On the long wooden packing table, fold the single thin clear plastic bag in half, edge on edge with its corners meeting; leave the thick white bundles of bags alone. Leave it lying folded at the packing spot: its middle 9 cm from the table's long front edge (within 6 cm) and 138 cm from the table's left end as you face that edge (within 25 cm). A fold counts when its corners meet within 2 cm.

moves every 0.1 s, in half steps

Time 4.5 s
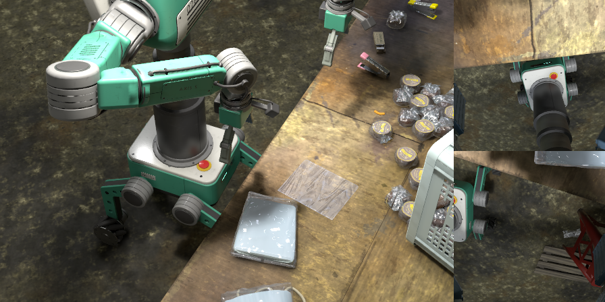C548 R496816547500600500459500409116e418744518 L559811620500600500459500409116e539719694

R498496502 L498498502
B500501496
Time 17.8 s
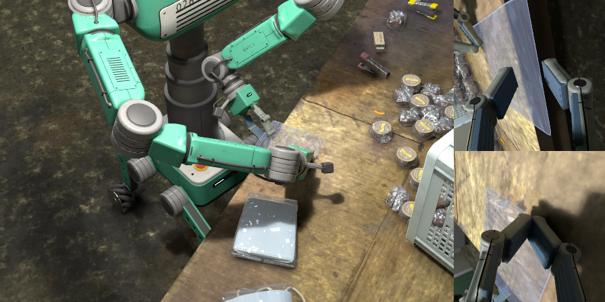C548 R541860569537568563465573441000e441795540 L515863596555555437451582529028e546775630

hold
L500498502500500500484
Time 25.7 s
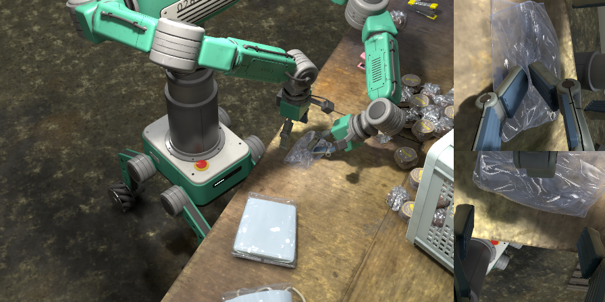C548 R532851585500600500450500414092e465752558 L544858578425565513442426534003e581803654

R500510498500502500500
R502516494500504500500
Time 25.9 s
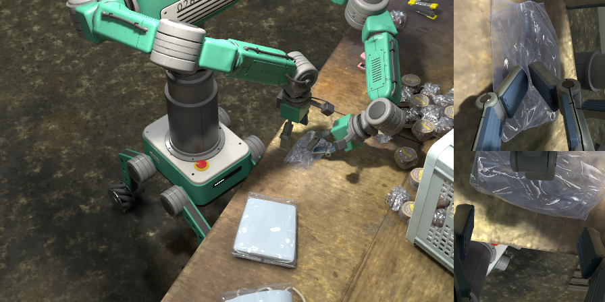C548 R532853585500600500449500414092e465753558 L544858578425565513442426534003e581803654

R504520492500506500500
R506522492500506500500
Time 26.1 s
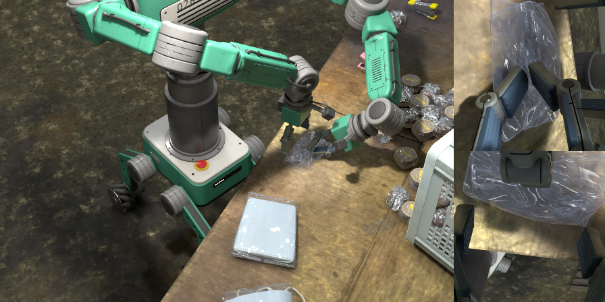C548 R533855584500600500447500415092e466754559 L544858578425565513442426534003e581803654

R506520494500506500500 L500498500
R508518494 L504498498
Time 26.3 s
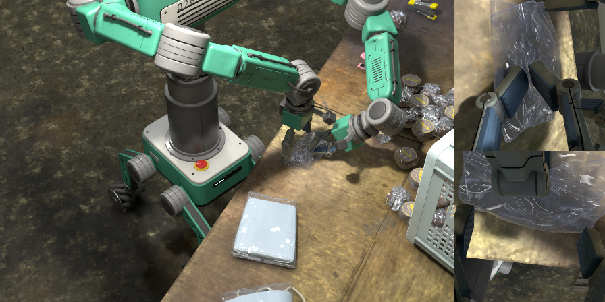C548 R534858583499600500445500416092e467756559 L544858578425565513442426534003e581803654

R508516496 L504496498
R506514498 L506496498
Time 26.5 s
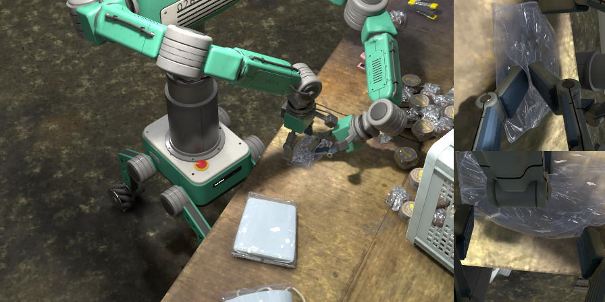C548 R535860582499600500445500416092e468758559 L545858577425565513442426534003e580803653

R504510498 L508496498
R502508498 L508498498
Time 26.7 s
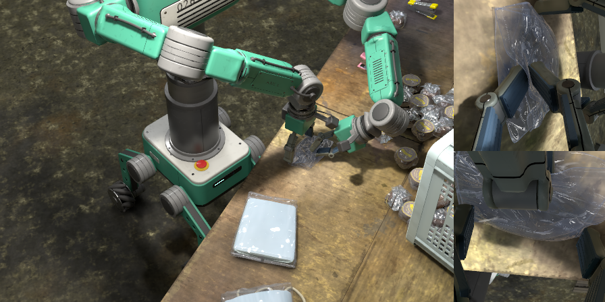C548 R535861582499600500445500416092e469759559 L546858577425565513442426534003e580803653

L506498496
R498502500 L504498498
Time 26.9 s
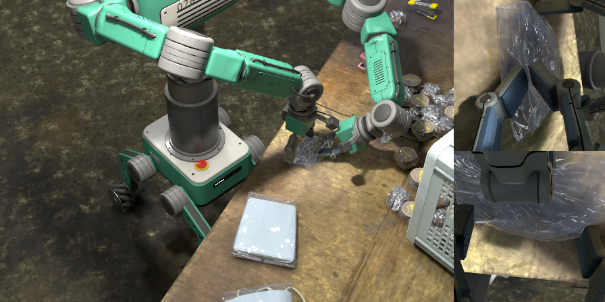C548 R535861582500600500445500416092e469759559 L547858577425565513442426534003e579803652

L502496498
hold
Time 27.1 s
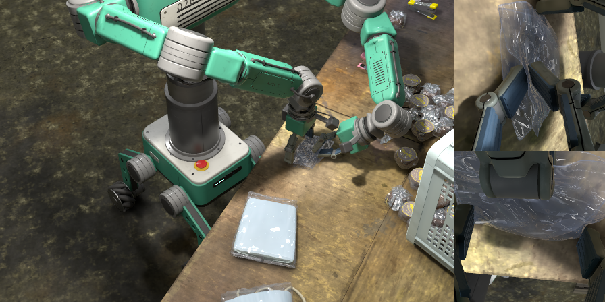C548 R535861582500600500445500416092e469759559 L547858576425565513442426534003e578803651

hold
hold
L500498502500500500511
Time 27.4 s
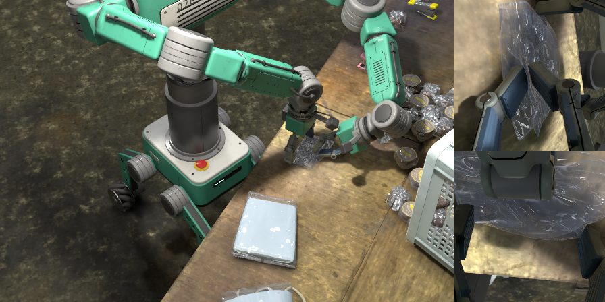C548 R535861582500600500445500416092e469759559 L547858576425565513442426534003e578803651

hold
hold
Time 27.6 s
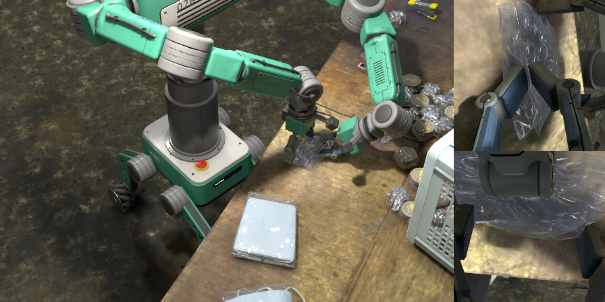C548 R535861582500600500445500416092e469759559 L548858576425565514442426534007e578803651

hold
L498498502
hold
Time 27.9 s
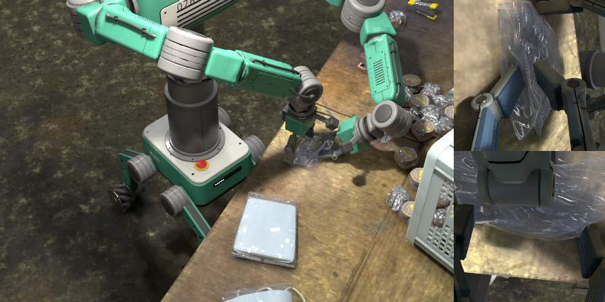C548 R535861582500600500445500416092e469759559 L547858576425565514442426534013e578803651

L504496498
L514490494498500496500
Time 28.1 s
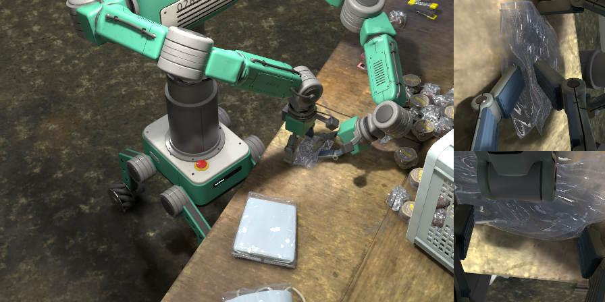C548 R535861582500600500445500416092e469759559 L548858576425565513442426534014e578803651

L522486490496500494507
L528480490496500492500
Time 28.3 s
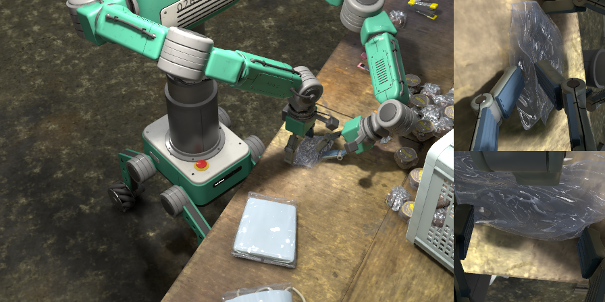C548 R535861582500600500445500416092e469759559 L551857574427567512440428535014e577801650

L530474504492500486513
L530466524488500478500
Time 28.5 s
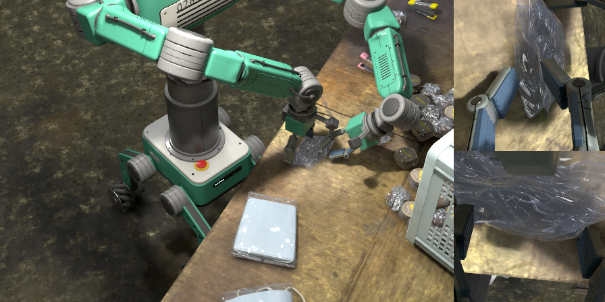C548 R535861582500600501445500416092e469759559 L555854575431572510436433538027e579799651

R498492502e500506498 L531458542484500474509e575458569
R498478502e496500496 L529456550484500472500
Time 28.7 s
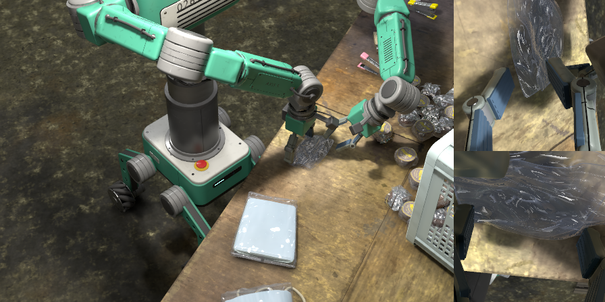C548 R535861582500600500445500416092e468759559 L557851578437577507431440541034e588794659

R506462498498500500497 L525460552484500472508
R518450492498500500497 L517468554482500472500
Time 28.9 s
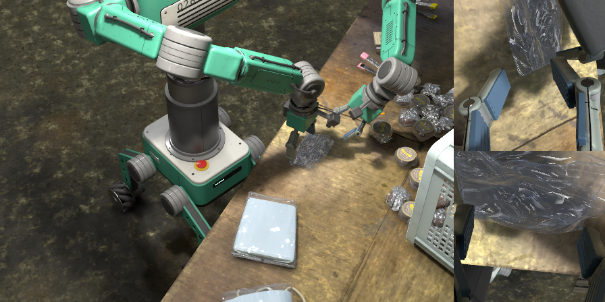C548 R537856581500600500445500416092e468758559 L561846585447585500424453545042e595788667

R532454486500498500494 L509478554480498474509
R546470477500496500500 L501488552478498476500
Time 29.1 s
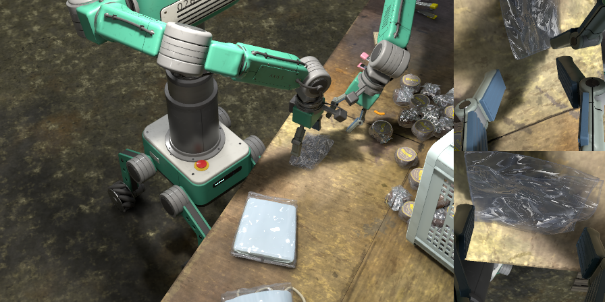C548 R541852580500600500446500416087e468756560 L562844591456589492419464547051e600783675

R546494477 L495496548476498478509e533484572
R530520486 L489500548474498480500e527492568
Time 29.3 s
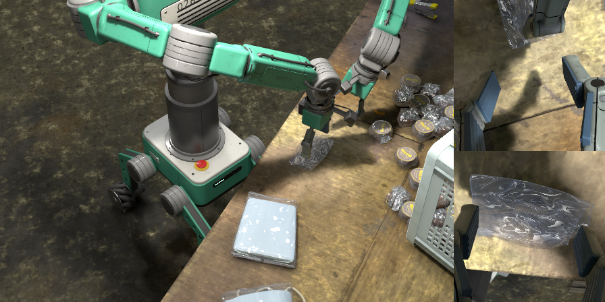C548 R546852577499600500446500416086e471759561 L561845596463591483417476549060e604781683

R514534492 L485502550474498480510e523488568
R504534496 L483504552474498478500e517488560
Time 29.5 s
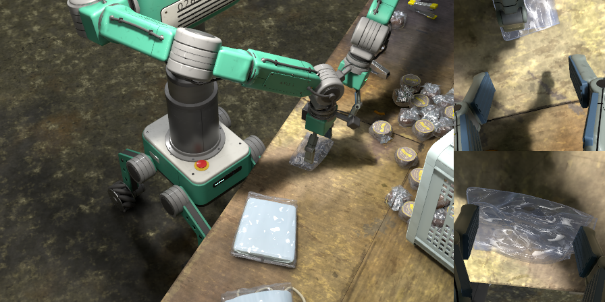C548 R547856577499600500447499415086e473762562 L560845600468592476415484551071e606779691

R500528498 L485504546478498482504e513494552
R500524498 L489500534484498486500e509498538
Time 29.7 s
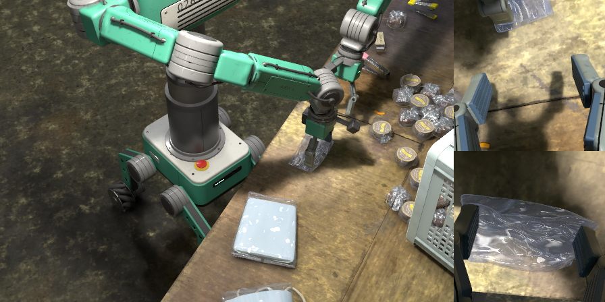C548 R547859576499600500447499416086e473765562 L559846606476591466414496551075e608778697

R500518498 L492500520490498492500
L494500508496500496500
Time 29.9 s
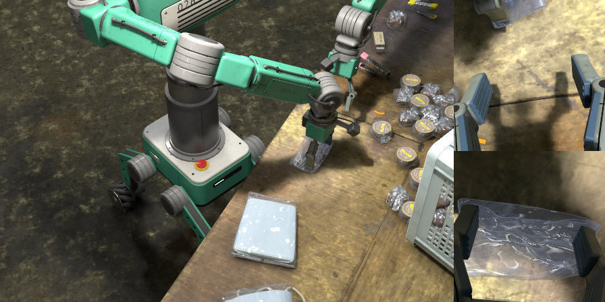C548 R548861576499600500447500415086e474766562 L558846608479590463413500550075e608778700

hold
R496500500
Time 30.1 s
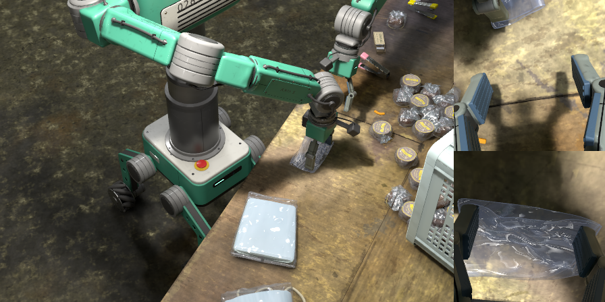C548 R548861576500600500447500415086e474766562 L558846608479590463414501550075e608778700

hold
hold
R498486500
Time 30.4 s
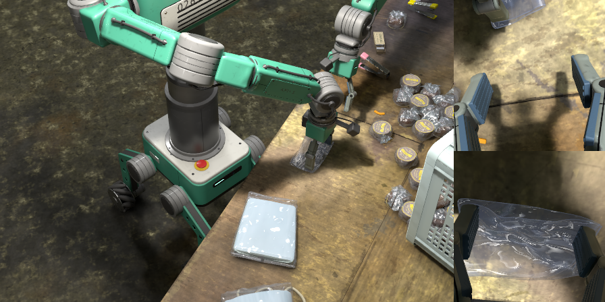C548 R548861576500600500447500415086e474766562 L558846608479590463414500550075e608778700

R496472500
R494452502
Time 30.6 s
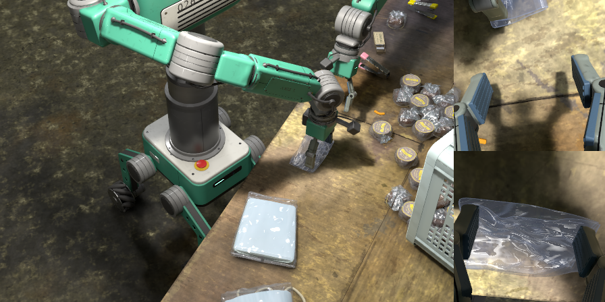C548 R548860576500600500447500415086e473765562 L558846608479590463414500550075e608778700

R488438504e488470494
R474430506e474460486
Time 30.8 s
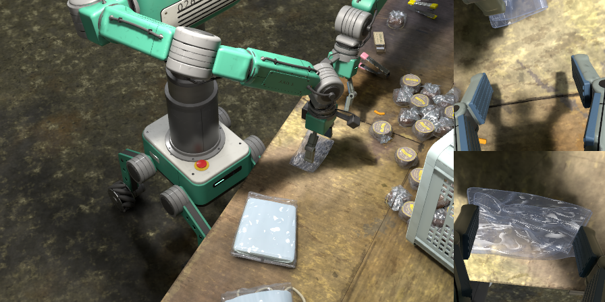C548 R547853577500600500447500415086e472760562 L558846608479590463414500550075e608778700

R458428509e464450483
R450432513e462450485
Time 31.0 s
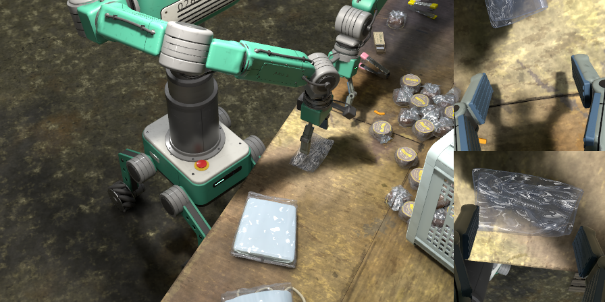C548 R544847577500600499447500415086e467754560 L558846608479590463414500550075e608777700

R452438511
R464454509
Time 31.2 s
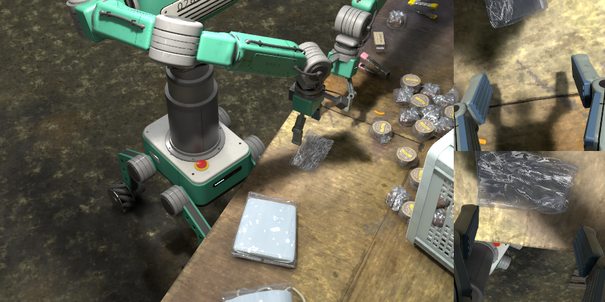C548 R538839579500600499447500416086e463749558 L558846608479590463414500550075e608777700

R476470506
R488486504
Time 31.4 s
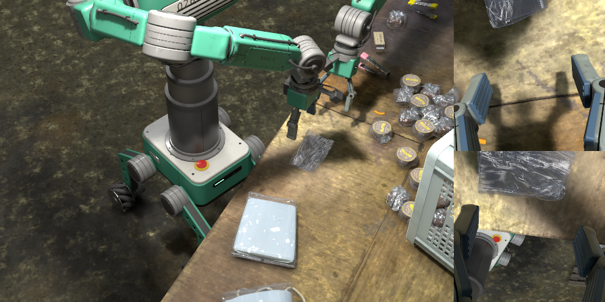C548 R535836579500600499447500415086e461746558 L558846608479590463414500550075e608777700

hold
hold
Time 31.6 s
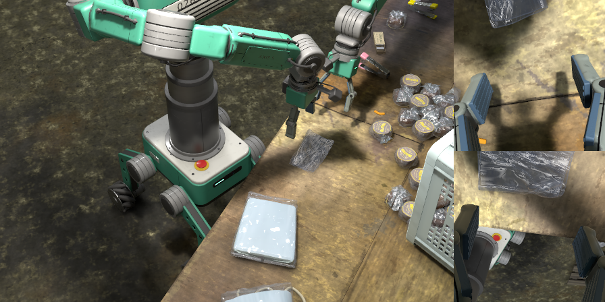C548 R535835580500600499447500416086e460745558 L558846608479590463414500550075e608777700

hold
hold
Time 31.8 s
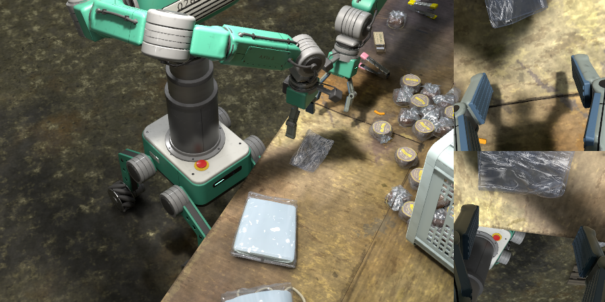C548 R535835579500600500446500416086e461746558 L558846608479590463414500550075e608777700

hold
hold
